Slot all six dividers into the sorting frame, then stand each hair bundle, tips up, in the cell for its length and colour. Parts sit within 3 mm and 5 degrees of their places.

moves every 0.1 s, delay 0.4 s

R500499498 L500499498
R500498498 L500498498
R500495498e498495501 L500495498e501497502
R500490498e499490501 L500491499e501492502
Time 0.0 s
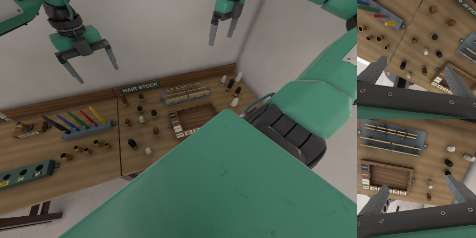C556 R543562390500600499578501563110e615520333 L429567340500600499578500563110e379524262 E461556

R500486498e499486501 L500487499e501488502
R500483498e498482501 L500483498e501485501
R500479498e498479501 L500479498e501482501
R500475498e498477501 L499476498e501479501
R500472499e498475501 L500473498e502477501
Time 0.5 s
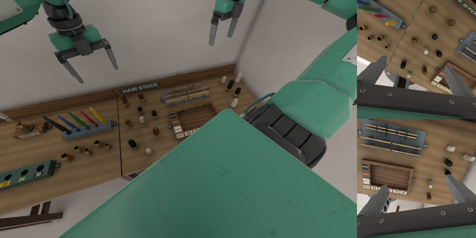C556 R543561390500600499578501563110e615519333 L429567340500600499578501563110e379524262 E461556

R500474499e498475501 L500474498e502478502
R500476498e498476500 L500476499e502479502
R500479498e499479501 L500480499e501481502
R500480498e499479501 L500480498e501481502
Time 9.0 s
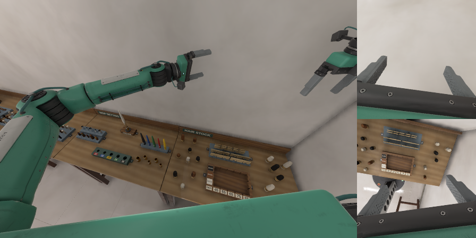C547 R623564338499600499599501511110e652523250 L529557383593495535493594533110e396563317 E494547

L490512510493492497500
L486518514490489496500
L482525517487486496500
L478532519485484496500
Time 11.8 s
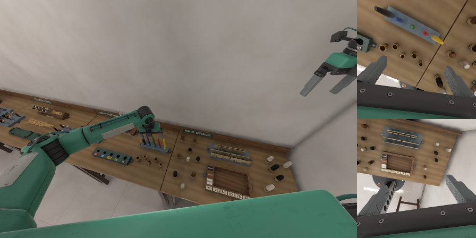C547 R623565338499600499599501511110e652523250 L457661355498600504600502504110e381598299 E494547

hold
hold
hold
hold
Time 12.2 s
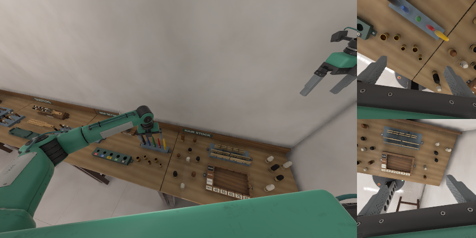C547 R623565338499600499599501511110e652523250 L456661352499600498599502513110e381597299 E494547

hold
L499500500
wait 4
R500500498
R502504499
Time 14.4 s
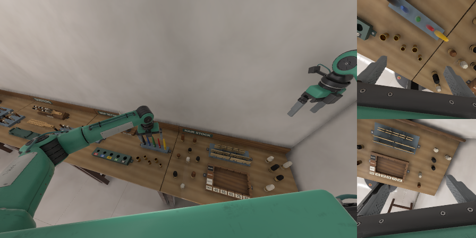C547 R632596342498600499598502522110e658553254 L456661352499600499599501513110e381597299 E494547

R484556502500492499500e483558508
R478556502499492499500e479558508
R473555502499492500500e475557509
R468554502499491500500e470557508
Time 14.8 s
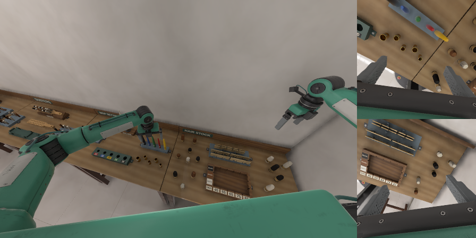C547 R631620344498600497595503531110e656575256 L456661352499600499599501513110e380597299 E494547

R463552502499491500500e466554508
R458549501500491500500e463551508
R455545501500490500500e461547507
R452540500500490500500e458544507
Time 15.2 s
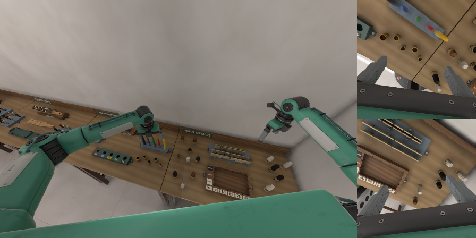C547 R621645345498600495590504542110e647599258 L456661352499600499599501513110e381597299 E494547

R449536500500491500500e456541506
R448531500501491500500e455537506
R447527500501490500500e454532505
R448522499501491500500e454528505
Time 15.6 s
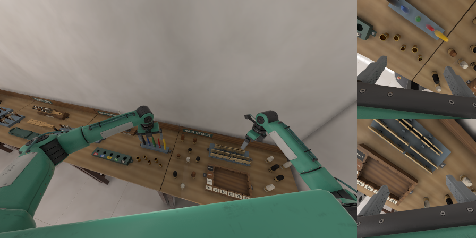C547 R603666346499600494583504555110e632622261 L456661352499600499599501513110e381597299 E494547

R448518499501491500500e455524504
R450514499501492500500e457521504
R453510499501492500500e459517504
R456507498502493500500e462514503
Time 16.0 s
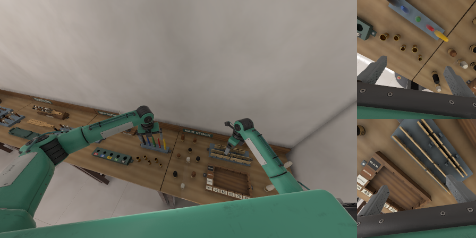C547 R580680347499600495574504567110e613638263 L456661352499600499599501513110e381597299 E494547

R459504498502494500500e464512502
R463502498502494500500e468509502
R468501499501495500500e472506503
R473500499501496500500e476505502
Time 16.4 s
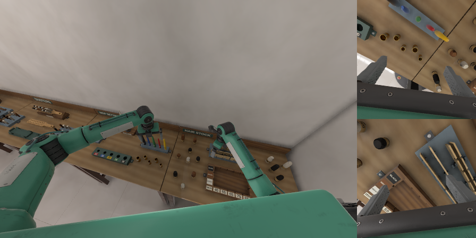C547 R559685347500600496565503576110e595647264 L456661352499600499599501513110e381597299 E494547

R478499498501497500500e480504501
R484498498501497500500e485502501
R489498499e489501502
R494499499
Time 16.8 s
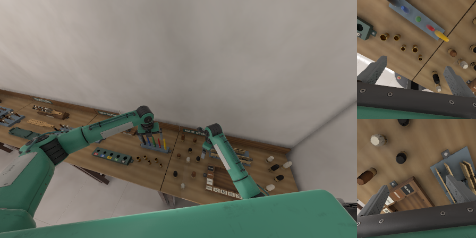C547 R544686347500600498559501581110e581651264 L456661352499600499599501513110e381597299 E494547

hold
hold
hold
hold
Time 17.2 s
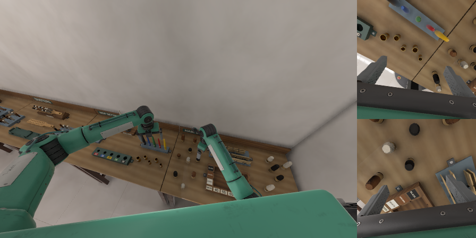C547 R537686347501600499556500583110e574653264 L456661352499600499599501513110e381597299 E494547

hold
R501498498
hold
R501499498
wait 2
B500500499
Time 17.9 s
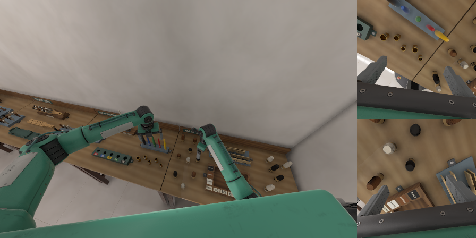C547 R537686346501600499557500582110e574653264 L456661352499600499599501513110e381597299 E494547

B503497491
B507491476
B511485461
R504501501500499501500 B514480449
R504501501 B517476439
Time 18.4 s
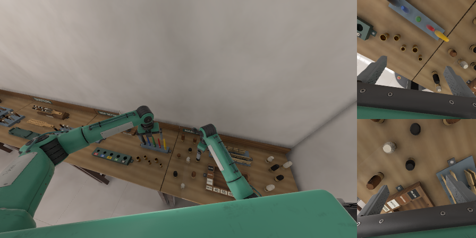C547 R537686346501600499557500582110e574653264 L456661352499600499599501513110e381597299 E494547

B519473432
B519472430
B519473431
B517475436
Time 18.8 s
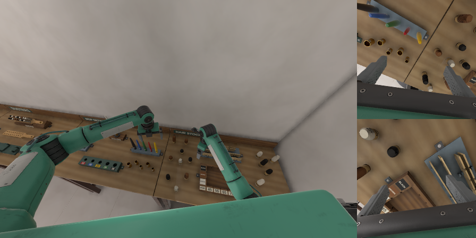C547 R538686347501600499556500583110e575653264 L457661353499600499599501513110e383597300 E494547

B515479444
B512483456
B508489470
B504495486
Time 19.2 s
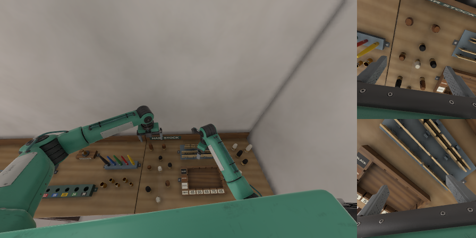C547 R537686346500600499556500583110e574653263 L456661352499600498599501513110e381597299 E494547

hold
hold
hold
hold
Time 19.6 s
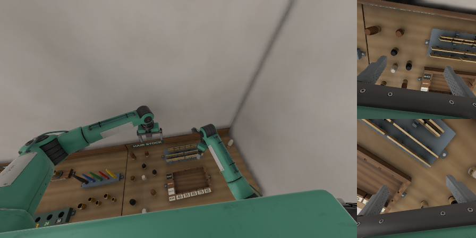C547 R536686346500600499556501583110e573653262 L456661352498600498599502513110e380597298 E494547

hold
hold
hold
hold
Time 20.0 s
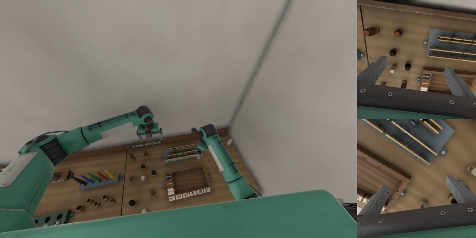C547 R537686346500600500556500583110e575653264 L457661352499600499599501513110e382597300 E494547

hold
R500503505500497500460 L503510501500508500460
R500508512500492500460 L507522504500517500460
R500514521500483500460 L511531506500528500460
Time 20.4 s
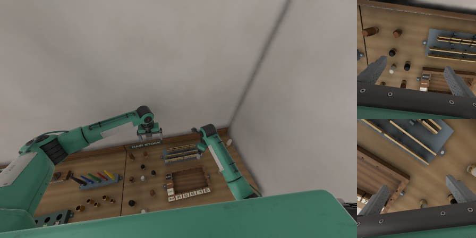C547 R537686346500600500556500583110e574653264 L456661352499600499599501513110e381597299 E494547

R500518528500475501460 L513536507500536500460
R500520530500471501460 L512537507500539500460
R499520529501469501479 L511534506501540500477e519505508
R499519529501469501500 L510533506501541500500e520504509
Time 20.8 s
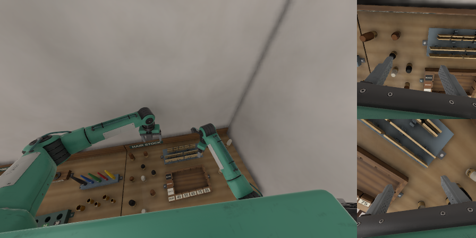C547 R537688349500600499551500586080e575652266 L458666353499600499600501501078e383599300 E494547

R499518528501472501500 L510533506501541500500e522507508
R499514523501480501500 L511535506500541499500e525510506
R499509515501489500500 L512536507500539499500e528511506
R499504506500495500500 L511532506501531500500
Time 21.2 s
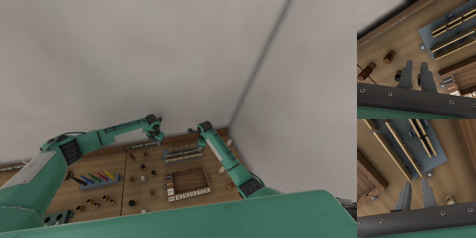C547 R536696360500600499517501598020e578647278 L462680356499600498588500453016e391602303 E494547

L508525503501522500500
R500498499 L504513501501512500500
hold
hold
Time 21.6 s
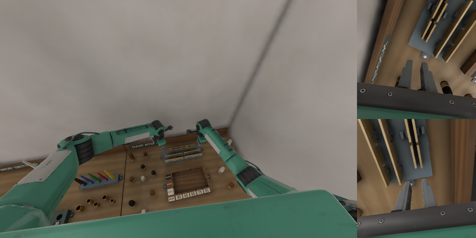C547 R536704372499600500480500598020e578642288 L467698360499600499539499408016e402606305 E494547

hold
L500499499
L501499499
R499499499
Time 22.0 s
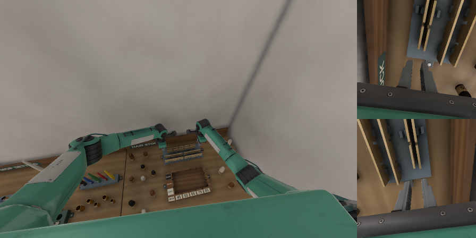C547 R536704372499600499479500598020e577642288 L470705361499600500519500402016e407609306 E494547

hold
L500499499
hold
hold
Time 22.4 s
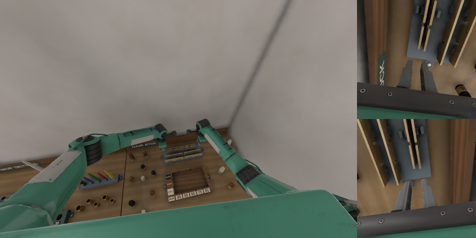C547 R536704372499600500479500598020e577642288 L470705361499600500519500402016e407609306 E494547

L501508499499500500500
L502517499
L503519499
L504517500
L504512500
L505507500
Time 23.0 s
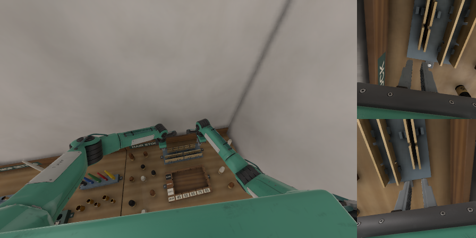C547 R536704372499600500479500598020e577642288 L470705361499600500519500402016e408609306 E494547

L507503501
L510500501
L514499501
L516499502
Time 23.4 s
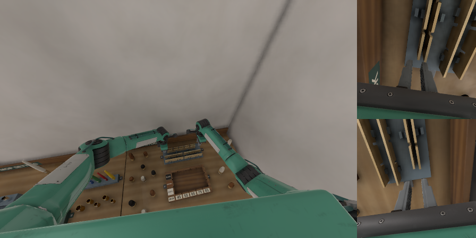C547 R535704372499600500479500598020e577642288 L471713361499600499519499402016e414613305 E494547

L520499503
L522499504
L523499503e528498504
L522498503
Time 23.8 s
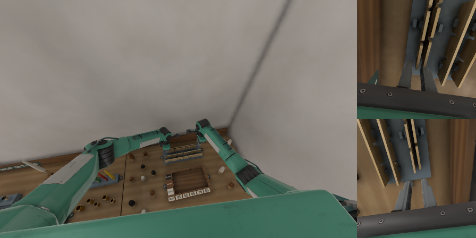C547 R536704372499600500479500598020e577642288 L476715362499600499519499402016e419614305 E494547

L520498504
L517499502
L512499501
L507499500
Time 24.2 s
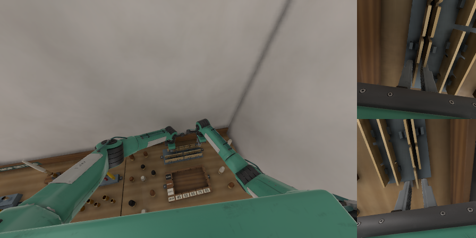C547 R535704372499600500479500598020e577642288 L485715364499600499519499402016e428615306 E494547

L504499499
hold
hold
hold
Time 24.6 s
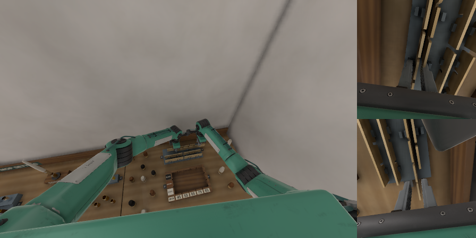C547 R535704372499600500479500598020e577642288 L492715366499600499519499402016e437614307 E494547

hold
L498498499
hold
L498498499
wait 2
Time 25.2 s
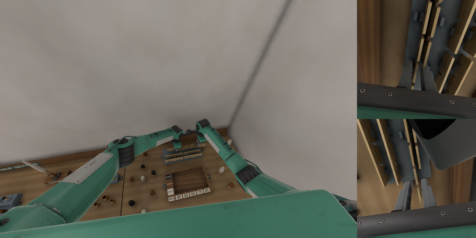C547 R535704372499600500479500598020e577642288 L494715366499600499519499402016e439614307 E494547

hold
L497499498
L496499498501500499484
L497499498
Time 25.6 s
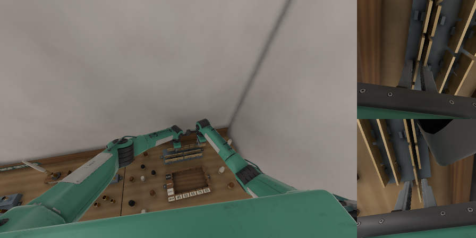C547 R535704372499600500479500598020e577642288 L494715366499600499519499402016e438614307 E494547

L499499498500500500500
hold
hold
hold
L499497498
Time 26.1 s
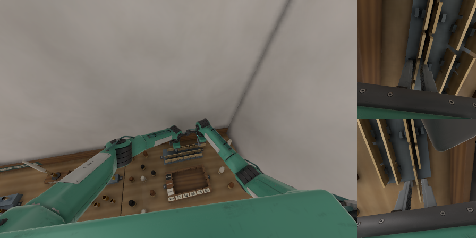C547 R535704372499600500479500598020e577642288 L493715366500600500519500402016e436615307 E494547

L499490498
L499482499
L499474499
L499469497
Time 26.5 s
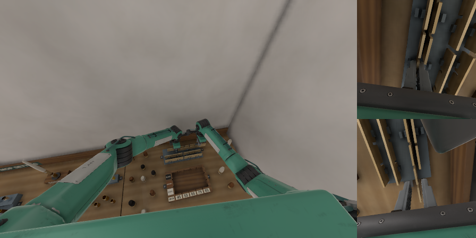C547 R535704372499600500479500598020e577642288 L493715366499600500519500402003e437615307 E494547

L501467490e480486508
L504470480e478487505
L506478466500500499500e477494500
L509487454e479501496
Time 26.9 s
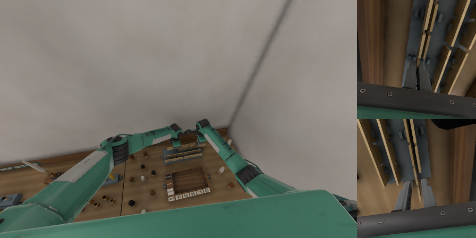C547 R535704372499600500479500598020e577642288 L493708366499600500519500402003e432612308 E494547

L511494444500500499500e482506493
L512498440e487509492
L513501440499500499500e491511491
L513505441e495513490
